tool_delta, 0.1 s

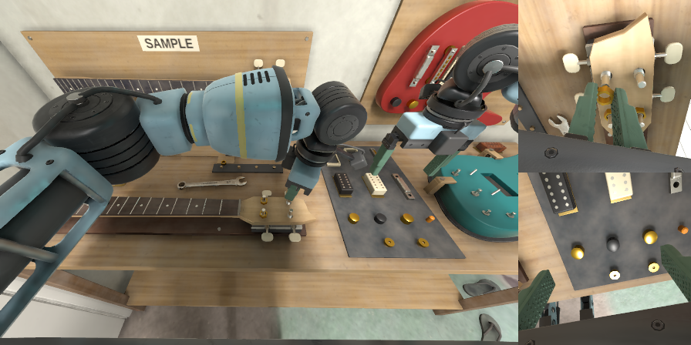R 311 279 277, 0 100 0, 100 0 -1, 110. L 76 340 264, -17 98 6, -36 0 -93, 16. Base. Camera 1295, 0 72 69, 100 0 0

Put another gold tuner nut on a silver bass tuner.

R500500500500500500499 L503500505500500500484 B500500500
